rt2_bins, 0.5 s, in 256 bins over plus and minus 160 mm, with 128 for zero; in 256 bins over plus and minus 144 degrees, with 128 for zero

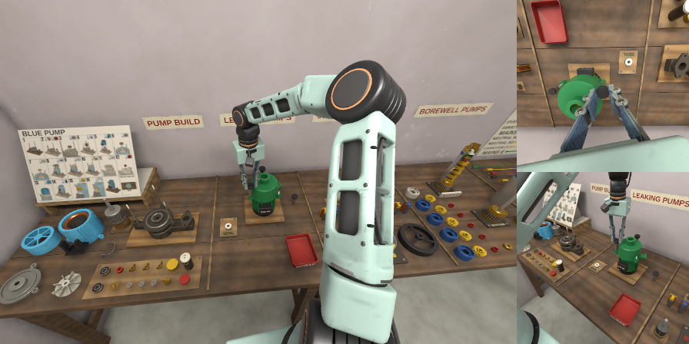R 569 40 216, 0 -1 -100, -15 99 -1, 25. Base. Camera 2 119 779, 73 -14 -66, -19 -98 0

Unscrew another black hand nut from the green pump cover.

0 128 128 128 128 128 129 182 128 128 128
